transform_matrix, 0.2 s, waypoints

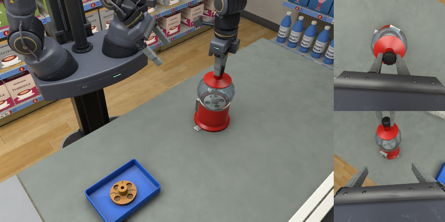R 396 142 1074, 45 46 -77, 71 -70 0, 110. L 528 277 1034, 0 0 -100, -46 89 0, 32. Base. Camera 1087 -282 1590, -61 39 -70, 54 84 0
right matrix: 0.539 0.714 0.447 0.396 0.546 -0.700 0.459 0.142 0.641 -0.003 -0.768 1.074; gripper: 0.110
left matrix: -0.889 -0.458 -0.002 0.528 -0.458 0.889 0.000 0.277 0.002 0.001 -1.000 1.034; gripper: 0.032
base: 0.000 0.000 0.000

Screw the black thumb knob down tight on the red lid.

left matrix: -0.897 -0.441 -0.004 0.529 -0.441 0.897 -0.001 0.277 0.003 0.001 -1.000 1.034; gripper: 0.050
